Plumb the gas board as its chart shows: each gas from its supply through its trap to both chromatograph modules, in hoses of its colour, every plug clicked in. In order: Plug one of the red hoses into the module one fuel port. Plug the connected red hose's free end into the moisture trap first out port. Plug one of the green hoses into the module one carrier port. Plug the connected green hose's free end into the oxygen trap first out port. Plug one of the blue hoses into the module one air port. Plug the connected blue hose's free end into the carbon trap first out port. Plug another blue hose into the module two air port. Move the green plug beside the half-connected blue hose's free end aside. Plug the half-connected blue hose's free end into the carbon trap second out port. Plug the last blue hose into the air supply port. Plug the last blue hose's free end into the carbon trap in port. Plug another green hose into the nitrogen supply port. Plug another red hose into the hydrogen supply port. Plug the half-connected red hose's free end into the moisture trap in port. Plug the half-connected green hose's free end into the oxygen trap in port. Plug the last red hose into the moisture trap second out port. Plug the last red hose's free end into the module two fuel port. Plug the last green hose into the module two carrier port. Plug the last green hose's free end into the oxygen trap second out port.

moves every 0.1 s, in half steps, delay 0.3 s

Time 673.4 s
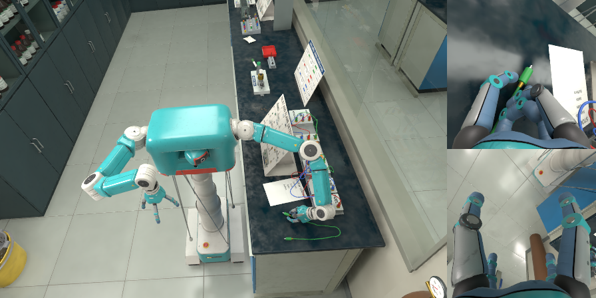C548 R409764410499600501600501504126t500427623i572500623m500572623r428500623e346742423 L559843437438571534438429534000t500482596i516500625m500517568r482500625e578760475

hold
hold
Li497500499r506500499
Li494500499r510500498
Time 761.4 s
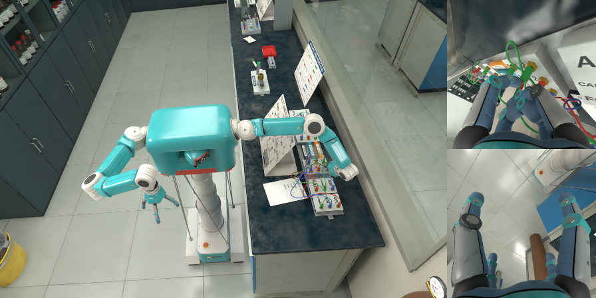C548 R409764410499600501600501504126t500427623i572500623m500572623r428500623e346742423 L617827502484569571515572433000t500482596i513500620m500516567r481500623e584741497

hold
hold
hold
hold
L503480488
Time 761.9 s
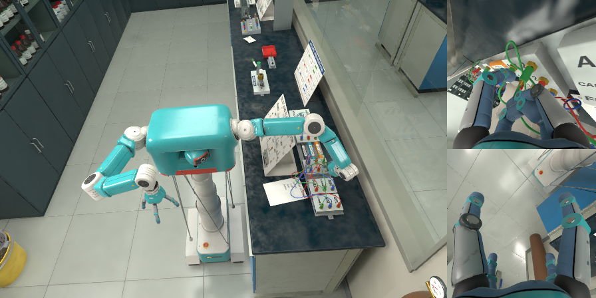C548 R409765410499600501600501504126t500427623i572500623m500572623r428500623e346742423 L617826502484569571515572433000t500482596i520500623m500517567r480500623e584741497

L507464473
L510452461498500499500
L509446454493496495500
L503436451481488488500
L495428455468482482500
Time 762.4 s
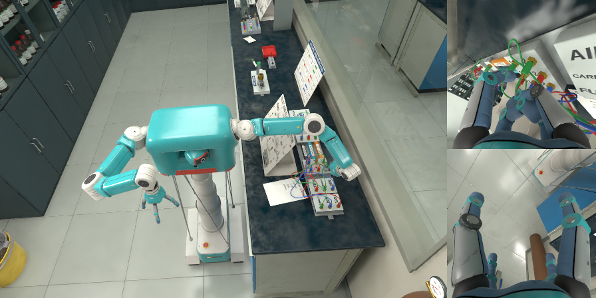C548 R409765410499600501600501504126t500427623i572500623m500572623r428500623e346742423 L619820496484569570515572432000t500482596i520500623m500516567r480500623e583739496

L487424458464478483500
L478424458464474483500
L470426453466472483500
L462428447468472484500
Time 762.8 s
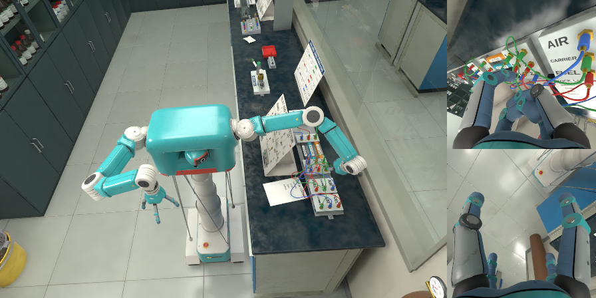C548 R409764410499600501600501504126t500427623i572500623m500572623r428500623e346742423 L617804484485586549534551421000t500482596i520500623m500517567r480500623e582730505

L454434444471472486500
L450442444476474485500e490494539
L448448443478474486500
L448454443479472489500
